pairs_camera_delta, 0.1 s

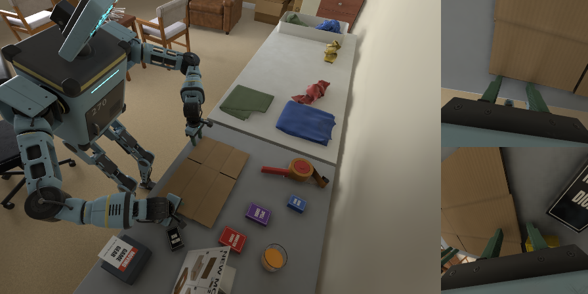R -179 266 909, 16 30 94, -41 89 -21, 50. L -126 -37 1167, 4 66 75, -45 69 -58, 51. Base. Camera 905, 3 -63 -78

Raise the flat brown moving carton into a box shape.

R: position x=+0 y=+0 z=+0 grip=+1 | L: position x=+0 y=+4 z=+5
